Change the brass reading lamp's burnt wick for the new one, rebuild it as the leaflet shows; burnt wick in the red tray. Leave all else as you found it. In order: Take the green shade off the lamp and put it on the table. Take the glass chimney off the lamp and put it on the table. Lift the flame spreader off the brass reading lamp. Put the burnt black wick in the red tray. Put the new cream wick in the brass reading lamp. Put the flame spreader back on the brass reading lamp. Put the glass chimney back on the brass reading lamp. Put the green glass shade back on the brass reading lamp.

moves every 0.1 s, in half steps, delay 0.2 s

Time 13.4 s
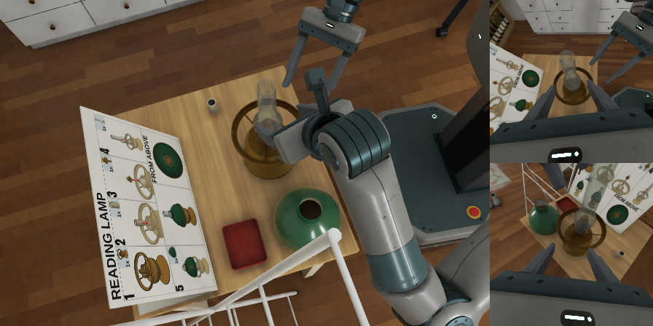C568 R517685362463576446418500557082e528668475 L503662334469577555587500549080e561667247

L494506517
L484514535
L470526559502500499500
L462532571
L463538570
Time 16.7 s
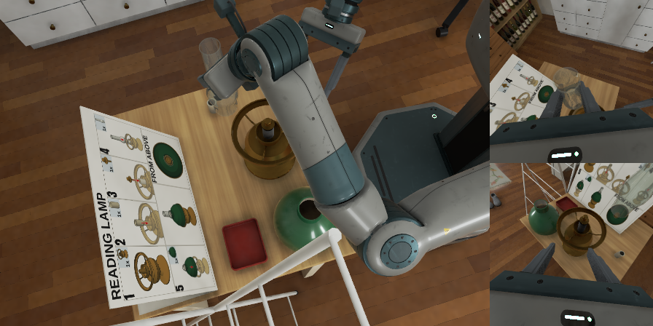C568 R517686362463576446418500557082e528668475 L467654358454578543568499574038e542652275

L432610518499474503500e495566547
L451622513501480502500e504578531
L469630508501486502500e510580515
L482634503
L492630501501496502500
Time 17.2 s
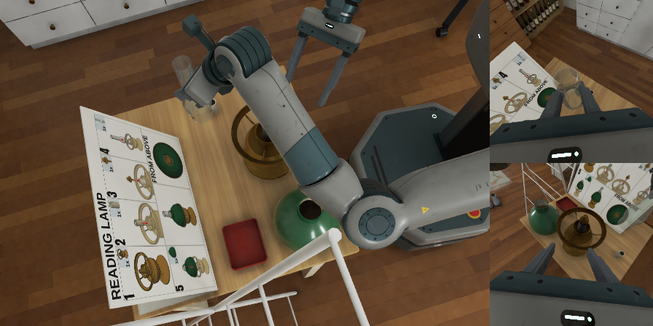C568 R517686362463576446418500557082e528668475 L451674362446578532551500586038e539660286

L500620500
L502596499
L504570499
L504540499
hold
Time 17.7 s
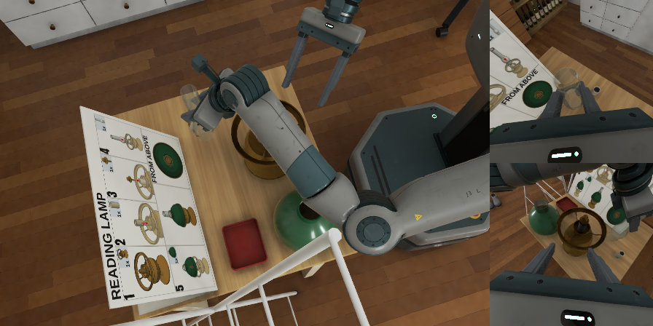C568 R517686362463576446418500557082e528668475 L449699363444577531549500587038e543675286

hold
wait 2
L502504499
L503510501
L503514501
L503514501
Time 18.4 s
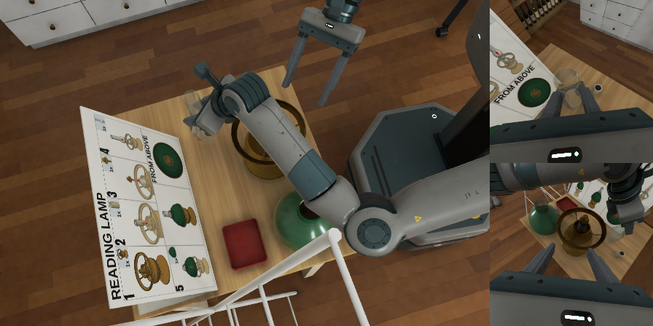C568 R517686362463576446418500557082e528668475 L449703363444577531549500587038e544678286

L502508499
L502504499500500500527
hold
hold
hold
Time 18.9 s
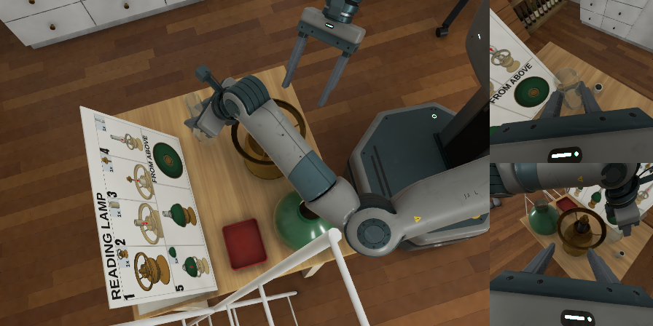C568 R517686362463576446418500557082e528668475 L449705363444577531549500587053e545680286

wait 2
L518486491
L535474480
L559454466
L579442456500500500479
L594432454
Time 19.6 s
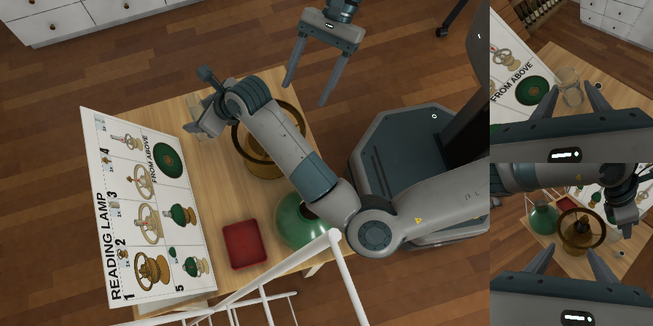C568 R517686362463576446418500557082e528668475 L451704362444577531549500587065e545680284

L603432455500498500500
L608432457499498498500
L611434460
L612434462499498498500
L610434463499498498500
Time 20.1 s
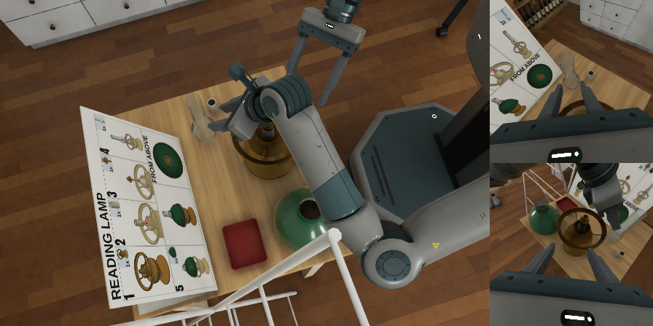C568 R517686362463576446417500556082e528668475 L469692354444577531548500588044e550678270

L610436463499496498500
L604438465
L590448471499498496500
L569460479e506484483
L544476487
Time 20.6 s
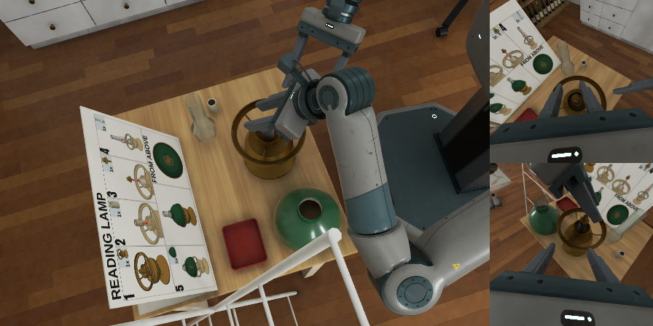C568 R517686362463576446417500556082e528668475 L491679346443577529546500589044e554673260

hold
hold
hold
hold
L490510506
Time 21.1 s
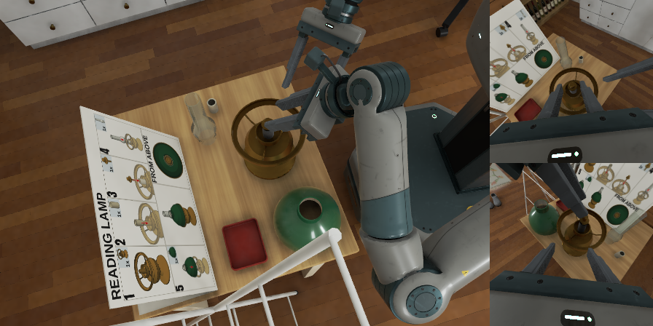C568 R517686362463576446418500557082e528668475 L500674343444578529546500589044e555671258

L477522513
L470536516
L472540516
L482536509
L490532508
L497520503
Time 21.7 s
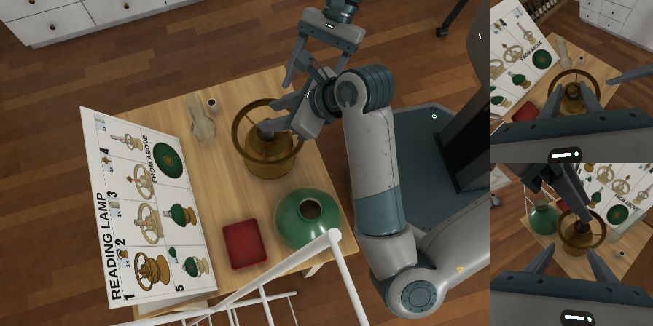C568 R517686362463576446418500557082e528668475 L496679345445578529546500589044e554674260

L501510502
hold
hold
hold
L502498499500500500466
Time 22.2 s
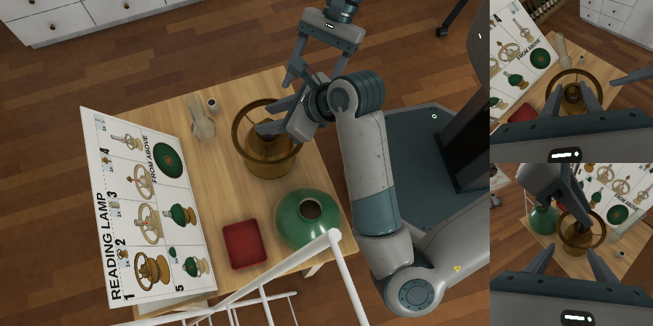C568 R517686362463576446418500557082e528668475 L494683346444578529546500589044e555677260

hold
hold
L502498499500500500494
hold
L503498501500500500494
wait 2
L502484499
R499498498500502500474 L502468499
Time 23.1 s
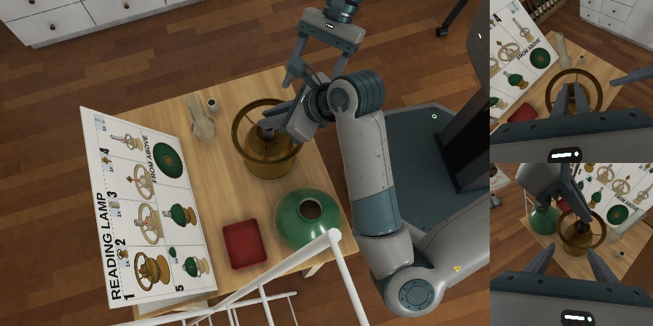C568 R517686362463576446418500557082e528668475 L494683346444578529546500589015e555677260

R489494489500508500500 L508442493
R477492479501516497500 L517426483
R459486462503528497500 L539426457e509444458
R446484451505538496500 L561434431e532436425
R438480443505544496500 L576444410e554446403
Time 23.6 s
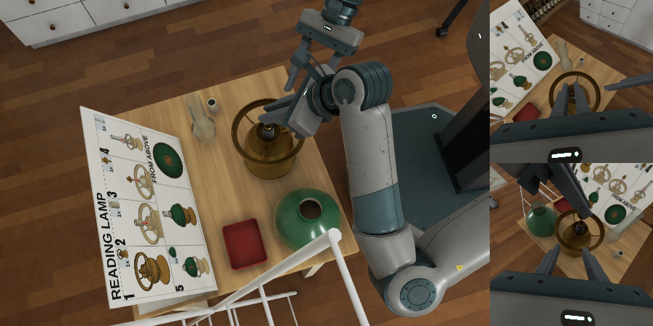C568 R514685360461576448421501561056e527667472 L496675345444578529546500589015e554672260

R438480441505544496500 L584450402e565458403
R446480451504540499500 L586452403
R459486462504530499500 L584454404
R477490479502520499500 L584454404e591450404
L584454404e606446398
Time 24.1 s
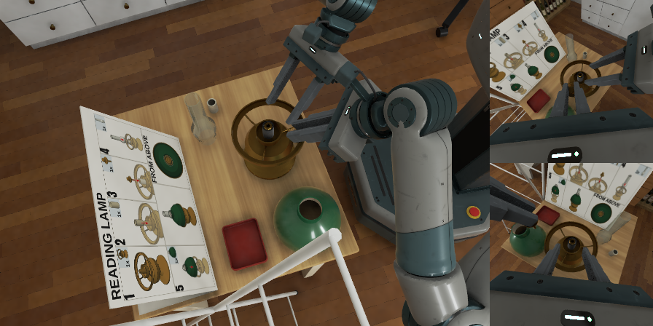C568 R502682348450579464443501582056e519661448 L512663325444578529546500589015e566660240

R497496499 L585452406
L585452406
L585452406
L580456410
L568462423
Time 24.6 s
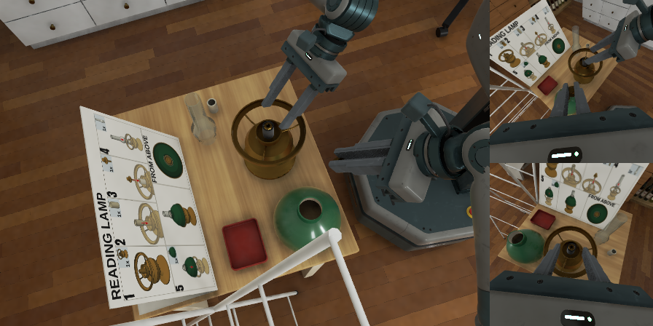C568 R500681347449579467446500584056e519661445 L528654307444578529546500589015e583652224

L552470443
L532482466
L516490485
L507496497
hold
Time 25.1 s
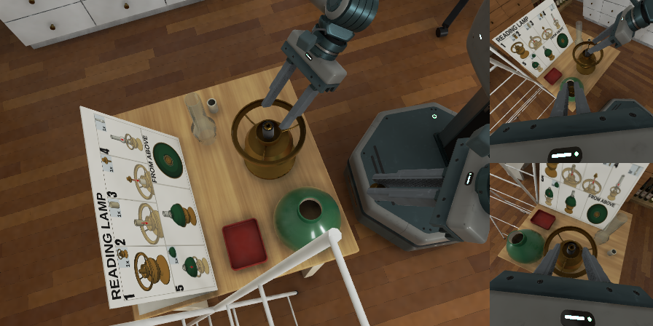C568 R500681347449579467446500584056e519661445 L539648294444578529546500589015e603648214

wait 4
R501498504 L501498504
hold
hold
R490512496
R478526487
R471540481
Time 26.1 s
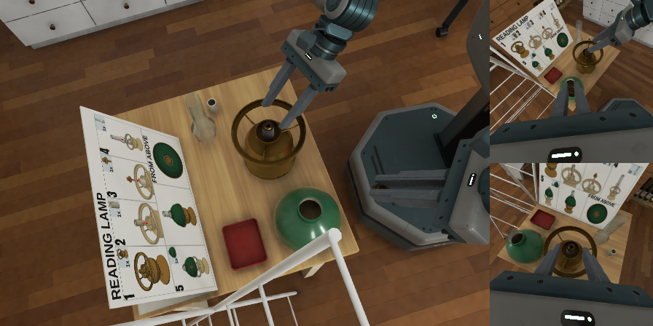C568 R500681347449579467446500584056e519661446 L540648293444578529546500589015e604648214

R471544481
R480542488
R489536494
R496522500
hold
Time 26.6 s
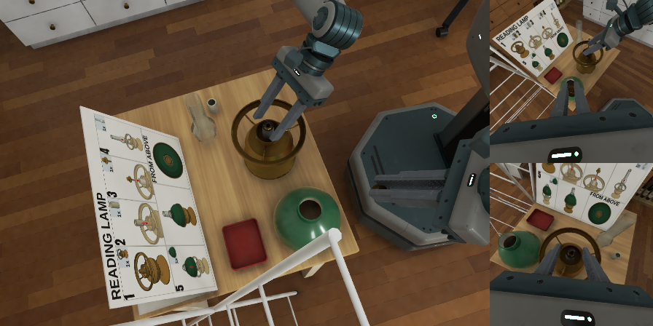C568 R495689344449580467446500584056e519665444 L539648293444578529546500589015e604648214

hold
hold
R501498502501500502464
hold
hold
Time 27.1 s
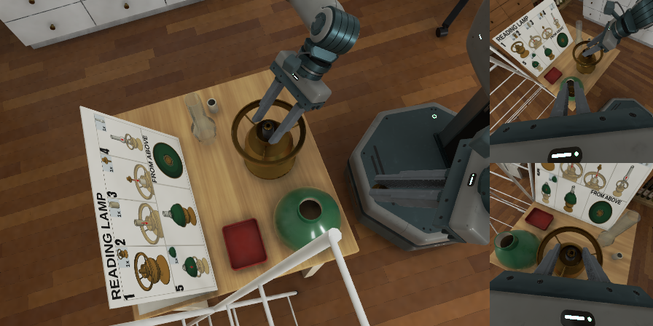C568 R494692343449579467446500584054e520667445 L540648293444578529546500589015e604648214

hold
hold
R503498503498500501494
hold
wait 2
R501484502
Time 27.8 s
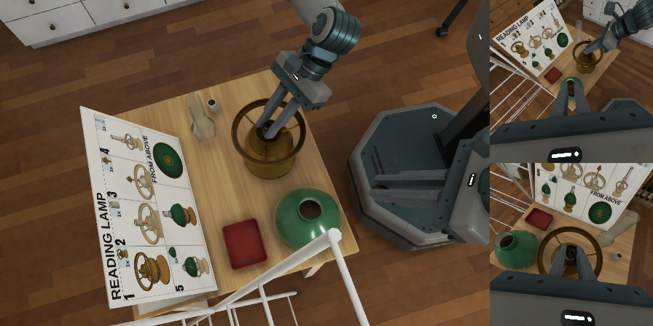C568 R494692343448579467446500584024e520667445 L540648293444578529546500589015e604648214

R501466502
R500434500
R500412496
R494410468
R483426436502502499500
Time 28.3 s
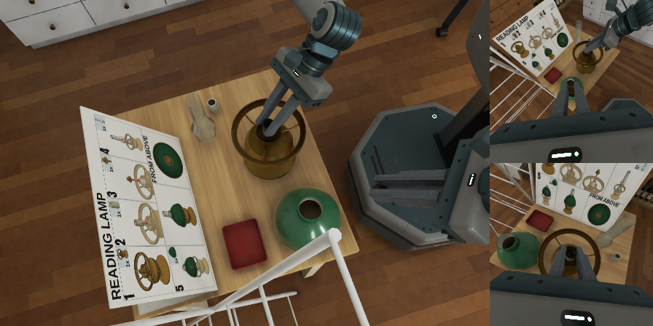C568 R494687343448579467446500584024e519665444 L539648293444578529546500589015e604648214

R473454401502504499500
R468476381 L501498502
R465492374498504501500
R464500372498504501500
R464510372497504503500
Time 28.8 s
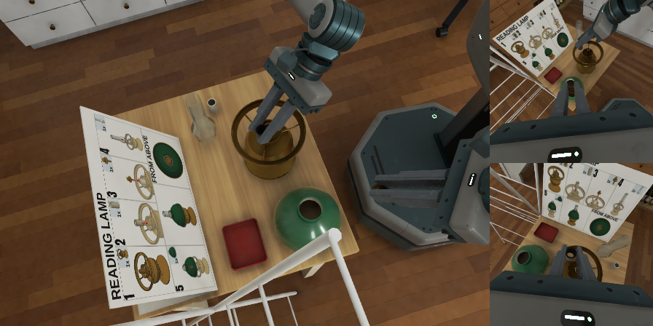C568 R490674330449580469447500585024e517654428 L540648293444578529546500589015e604648214

R465522374499504503500
R467540380497504503500
R468556388499504503500
R472578402499504503500
R476596417
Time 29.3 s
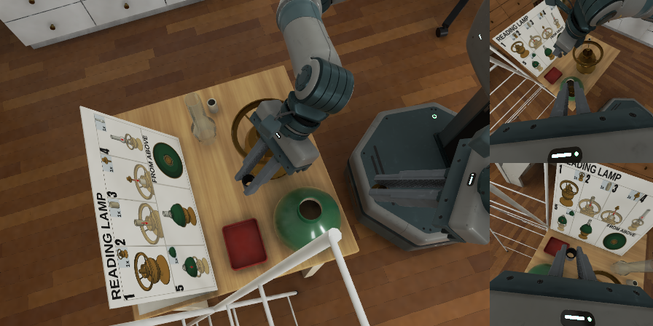C568 R483677304448580470450500587024e521651404 L539648293444578529546500589015e603648214

R481612436
R486622454496502501500
R493622473
R499618486
R500596496
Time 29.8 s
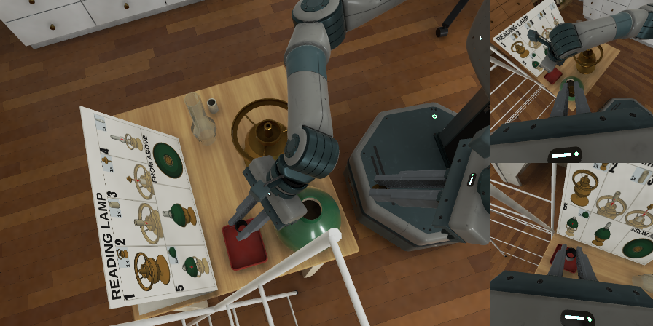C568 R478697286447580471452500588024e527659389 L539648293444578529546500589015e603648214

R502572499
R501540502
R503520501
hold
hold
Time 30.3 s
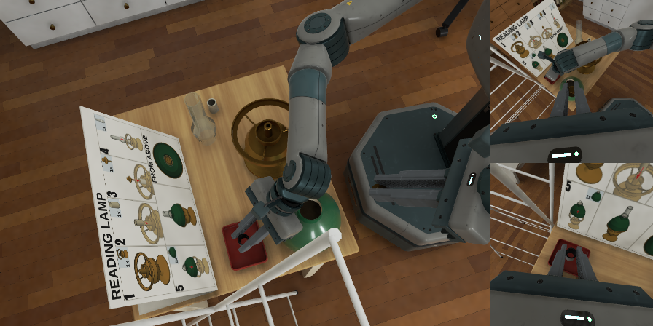C568 R477716284447579471452500588024e530669387 L539648293444578529546500589015e603648214

hold
R501506504
R501514504
R501524504
R503526501
R503526501
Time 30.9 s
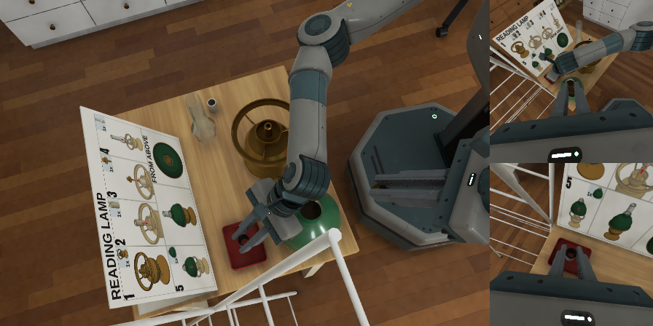C568 R477718284447579471452500588024e530670387 L539648293444578529546500589015e603648214

R504522500
R503514501
R503506501501500502527
hold
hold
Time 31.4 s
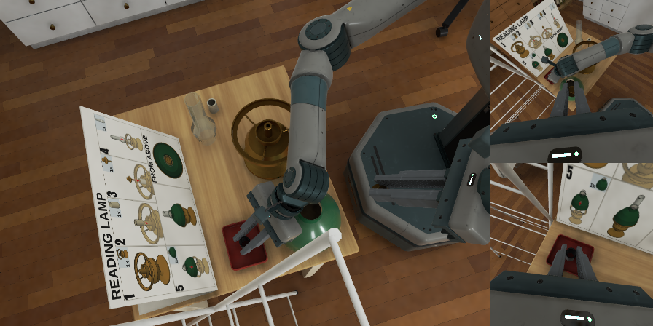C568 R477723284447579471452500588024e531673387 L539648293444578529546500589015e603648214

hold
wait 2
R507474506
R510448515500500500505
R510418537
R505400561
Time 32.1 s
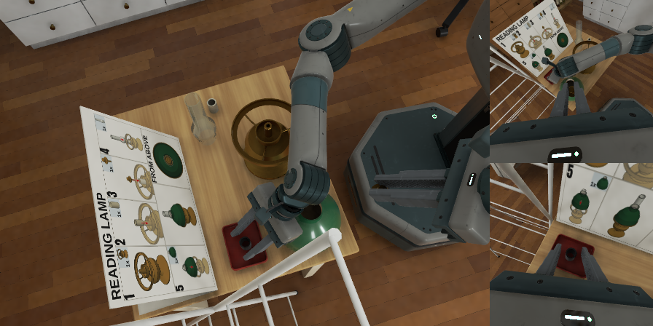C568 R478723284446579471452500588051e531673387 L539648293444578529546500589015e603648214

R496394581498502501500
R486394596
R484402605
R482404611500502500500
R482414617500502500500
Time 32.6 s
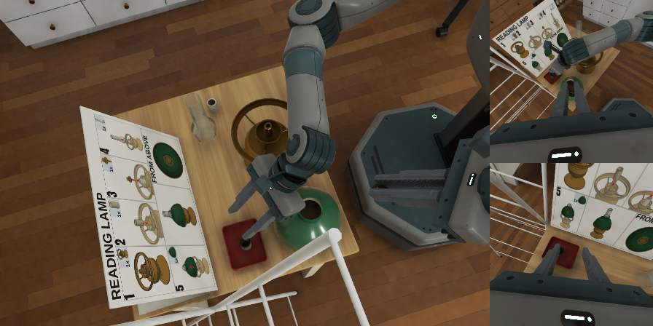C568 R478704296445578471453500588056e524666399 L539648293444578529546500589015e603648214

R480422622
R479438631500502500500
R477452636500502500500
R476470641501504502500
R476490641
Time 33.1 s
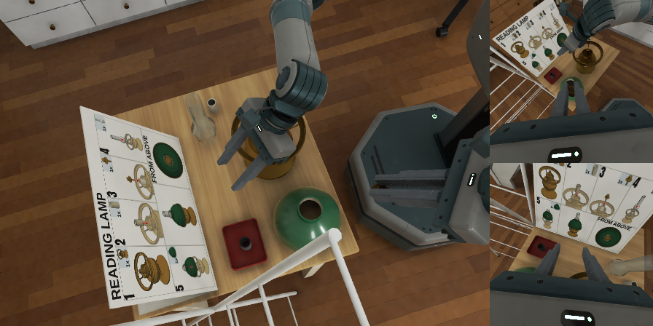C568 R474688319445578471454500589056e518659420 L539648293444578529546500589015e603648214

R476512641
R477530638498502501500
R478548634
R480564628498502501500
R481574620501504502500
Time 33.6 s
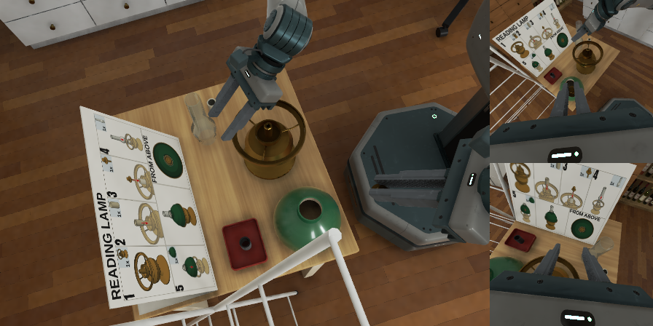C568 R468686347443577471455500589056e519660446 L539648293444578529546500589015e603648214

R482584612
R483590608
R483590604
R486578589498502501500
R491560568
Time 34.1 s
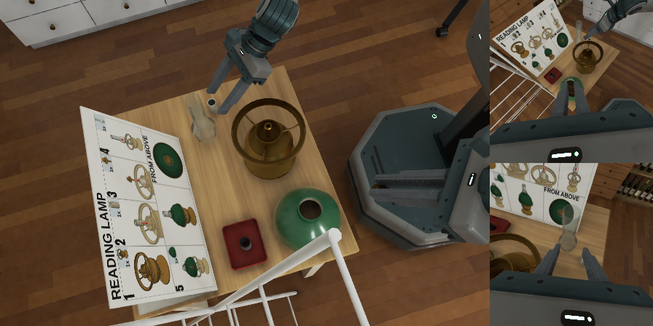C568 R464701371442577472457500590056e526670469 L539648293444578529546500589015e604648214

R495536541
hold
hold
hold
hold
